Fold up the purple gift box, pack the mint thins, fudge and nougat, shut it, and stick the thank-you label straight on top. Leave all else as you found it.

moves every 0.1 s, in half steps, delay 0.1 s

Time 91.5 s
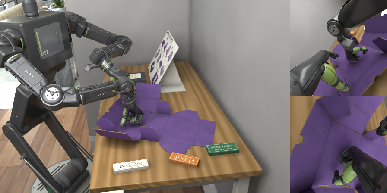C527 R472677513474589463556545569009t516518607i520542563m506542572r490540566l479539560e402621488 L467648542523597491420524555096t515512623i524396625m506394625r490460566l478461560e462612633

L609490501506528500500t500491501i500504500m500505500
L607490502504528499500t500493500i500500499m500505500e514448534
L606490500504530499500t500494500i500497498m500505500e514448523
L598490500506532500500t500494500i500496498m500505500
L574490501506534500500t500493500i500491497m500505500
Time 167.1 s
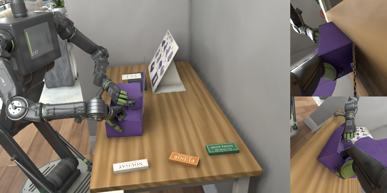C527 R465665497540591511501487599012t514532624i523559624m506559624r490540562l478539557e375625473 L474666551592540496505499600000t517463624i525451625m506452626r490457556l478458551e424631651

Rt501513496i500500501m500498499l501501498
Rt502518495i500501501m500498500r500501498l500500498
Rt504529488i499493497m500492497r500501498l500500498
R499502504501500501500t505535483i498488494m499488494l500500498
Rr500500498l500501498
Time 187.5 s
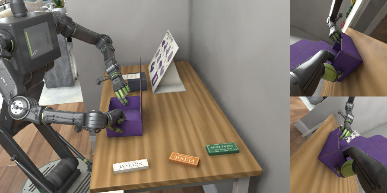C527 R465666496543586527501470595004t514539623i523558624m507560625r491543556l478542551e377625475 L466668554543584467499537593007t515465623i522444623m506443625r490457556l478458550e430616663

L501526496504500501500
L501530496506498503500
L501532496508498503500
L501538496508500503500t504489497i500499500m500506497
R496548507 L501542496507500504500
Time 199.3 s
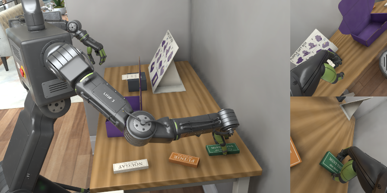C527 R567672464524597505492497600046t515512624i524574626m506574625r490540560l479540553e490617418 L428627603499600500402499518026t515473624i523433625m507432626r490460566l479462559e329573611

R497486500l500501498 L499496504500500497500
R499474499r499501498 L499494504
R499460499
R500448500 L497498500
R500442500
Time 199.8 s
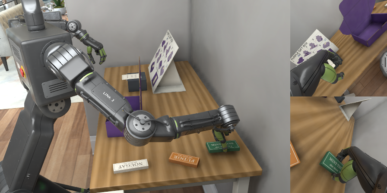C527 R567667464524597505492497600046t515512624i524574626m506574625r490542556l478541551e490615416 L428627604500600500402500518026t515473624i523433625m507432626r490460566l479462559e329573610

R497444500
R497452500
R497466500
hold
R500494500
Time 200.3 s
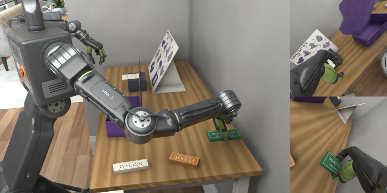C527 R567655464524597505492497600046t515512624i524574626m506574625r490542556l478541551e491611413 L428627604500600500402500518026t515473624i523433625m507432626r490460566l479462559e328573610

hold
hold
B497502497
B488509487
B477518474
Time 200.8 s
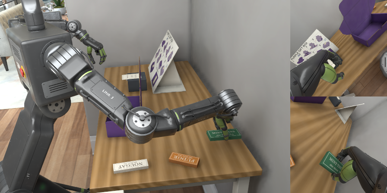C527 R567655464524597505492497600046t515512624i524574626m506574625r490542556l478541551e491611413 L428627604500600500402500519026t515473624i523433625m507432626r490460566l479462559e328573610

B466526462
B458532453
B455536449
B456535450
R504502504 B460531456
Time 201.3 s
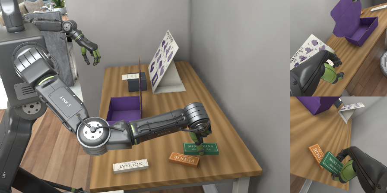C527 R537654441525597501506497600046t515512624i524574626m506574625r490542556l478541551e455611401 L419626600501600500405501532026t515473624i523433625m507432626r490460566l479462559e322572620

B469524465
B480516476
B491507489
hold
hold
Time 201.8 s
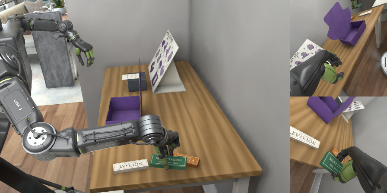C527 R512654428525597498518497598046t515512624i524574626m506574625r490542556l478541551e426611397 L413627599501600500410501543026t515473624i523433625m507432626r490460566l479462559e320573630

hold
hold
hold
hold
hold
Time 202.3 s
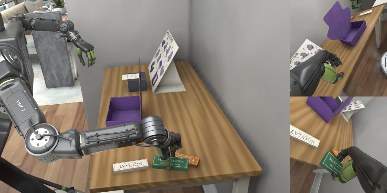C527 R513655427525597498518497598046t515512624i524574626m506574625r490542556l478541551e427611397 L414627598500600500410500543026t515473624i523433625m507432626r490460566l479462559e320573630

hold
hold
R456492515500498500500
R412486530
R392484535500496500500
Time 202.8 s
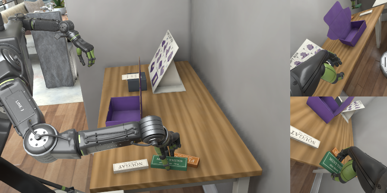C527 R510655429524597498517497598046t515512624i524574626m506574625r490542556l478541551e424611395 L414627598500600500410500543026t515473624i523433625m507432626r490460566l479462559e320573630

R392484535
R396486536500496500500
R396488539501494501500e433478465
R397486538501494501500e428498477
R396486536501496501500
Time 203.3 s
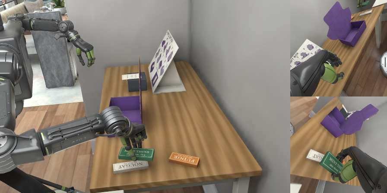C527 R482651438525597499514498599046t515512624i524574626m506574625r490542556l478541551e403603381 L414627598500600500410500543026t515473624i523433625m507432626r490460566l479462559e320573630

R395486535500496500500
R396488536500496500500
R400486538501496501500
R410488545500496503500
R448492570500496503500
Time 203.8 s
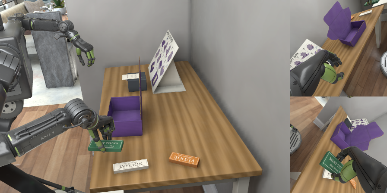C527 R454648448525597500510497599046t515512624i524574626m506574625r490542556l478541551e383608380 L414627598500600500410500543026t515473624i523433625m507432626r490460566l479462559e320573630

R488496592501494501500
R515498591500496500500t502522497i498489498r500501499l500501500
R524500577500498500500e599502519
R527500571500498500500e577550545
R530500580e568588576
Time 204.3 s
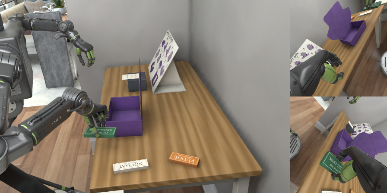C527 R450647469524597501506498600046t516512624i523574626m506574625r490542556l478542551e399607381 L414627598500600500410500543026t515473624i523433625m507432626r490460566l479462559e320573630

R534498595503496500500e573590596
R535498602501494499500e573574605
R535498605
R533498604500496500500
R532498602500496500500
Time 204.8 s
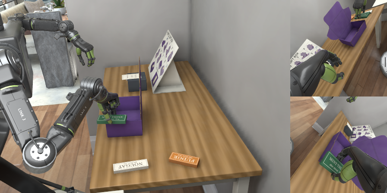C527 R458647494524597501503498600046t516512624i523574626m506574625r490543556l478542551e418628406 L414627598500600500410500543026t515473624i523433625m507432626r490460566l479462559e320573630

R534498601501496499500
R532498597501496499500
R525498581501496499500
R520498561
R511498531
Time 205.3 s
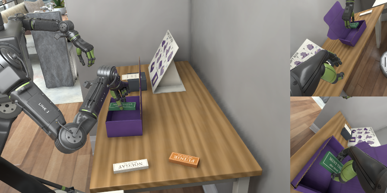C527 R467648521524597502499498600046t516512624i523574626m506574625r490543556l478542551e432632433 L414627599500600500410500543026t515473624i523433625m507432626r490460566l479462559e320573630

Rt500523497
hold
R499498496
hold
hold
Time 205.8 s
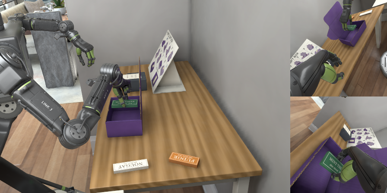C527 R469648525524597503499498600046t515512625i523574626m506574625r490543556l478542551e433632437 L414627598500600500410501543026t515473624i523433625m507432626r490460566l479462559e320573630

hold
hold
hold
R499536499500498500500
R497574500
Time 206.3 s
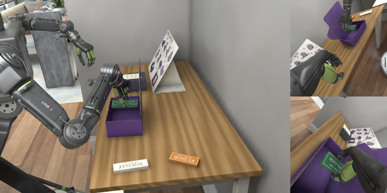C527 R469648525524597503499497600046t515512625i523574626m506574625r490543556l478542551e433632437 L414627599500600500410501543026t515473624i523433625m507432626r490460566l479462559e320573630

R496590499
R497582497
R497566497
R499548499
R499524499
